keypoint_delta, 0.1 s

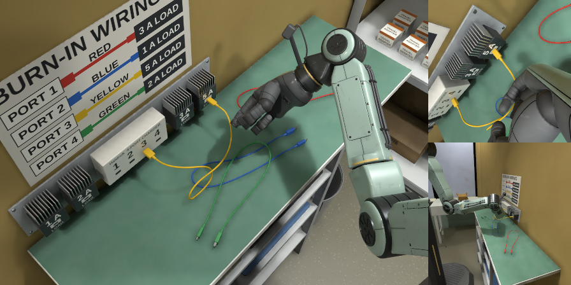R 49 787 580, -72 21 -67, -22 84 50, 7, tips 22 38 129, 23 76 131, 8 52 89, -13 48 80. Base. Camera 928, 0 82 57, 100 0 0

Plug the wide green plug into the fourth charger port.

R493496488515511489508514498t500500500i500500500m500501500r500500500 B500500500
